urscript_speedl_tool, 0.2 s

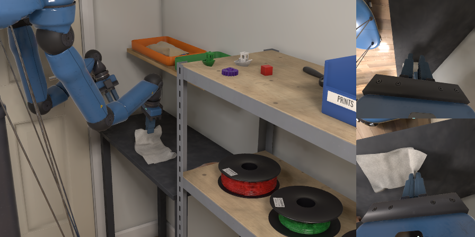R -120 814 1970, -9 98 17, -47 -19 86, 5. L -278 754 2127, 42 90 -15, 82 -30 48, 17. Base. Camera 899, 0 36 93, 100 0 0

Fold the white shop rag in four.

speedl(in_tool([0.002, -0.048, -0.025, -0.21, 0.00, 0.00]), a=5) # right
rq_move(242) # right
speedl(in_tool([0.000, 0.000, 0.000, 0.00, 0.00, 0.00]), a=5) # left
rq_move(209) # left
set_base([0.000, 0.000, 0.00])
